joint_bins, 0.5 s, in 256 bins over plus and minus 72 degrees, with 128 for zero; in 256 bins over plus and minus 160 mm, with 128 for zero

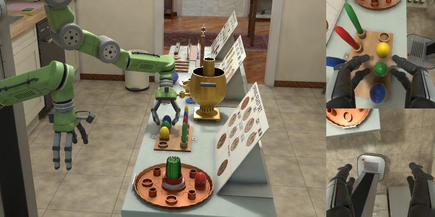R joints -7 -58 68 100 131 137 -142, 313 -157 202, 4 5 -100, 14 -99 -5, 126, tips 18 -74 147, 18 74 147, -18 74 147, -18 -74 147. L joints 50 11 39 24 69 -116 5, 432 419 67, 18 -55 -81, -95 -31 0, 50, tips 19 33 146, 18 -33 146, -18 -33 146, -18 33 146. Torso joints 783. Base. Camera 950 -1197 869, -29 87 -40, 95 31 0

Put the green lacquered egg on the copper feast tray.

128 128 128 128 128 128 128 255 128 128 128 128 128 128 128 128 128 128 128 128 127 132 121 127 125 133 124 103 128 128 128 128 128 128 128 128 128 128 128 128 128 128 128 128
